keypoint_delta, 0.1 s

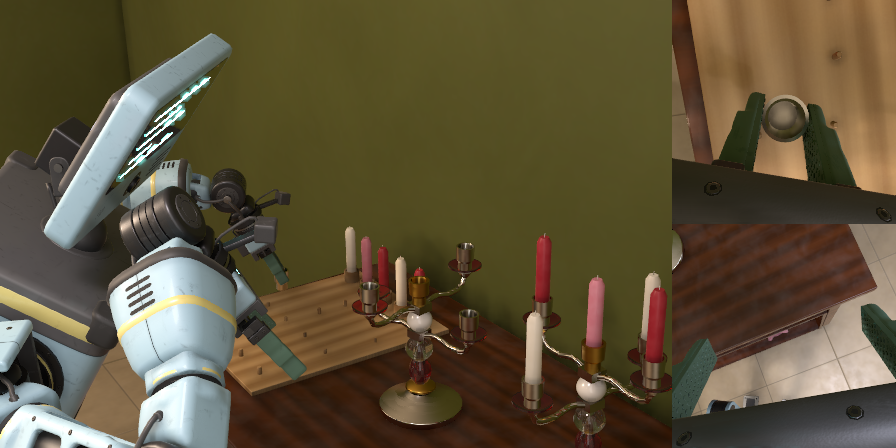R -93 573 1077, 54 82 20, 34 0 -94, 110. L -147 843 1881, 43 90 8, 18 0 -98, 30. Base. Camera 928, -2 37 93, 100 4 0

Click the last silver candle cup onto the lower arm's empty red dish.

R500500500 L522476457498500511501500490 B500500500
